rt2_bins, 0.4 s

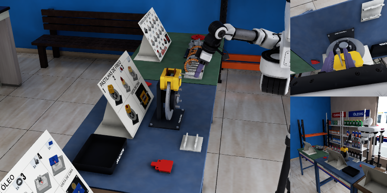R 575 -148 251, 35 4 -94, -8 100 1, 28. Base. Camera 312 1383 943, 28 -84 -47, -95 -31 -2

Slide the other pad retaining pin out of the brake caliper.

0 166 158 139 126 144 128 191 128 128 128
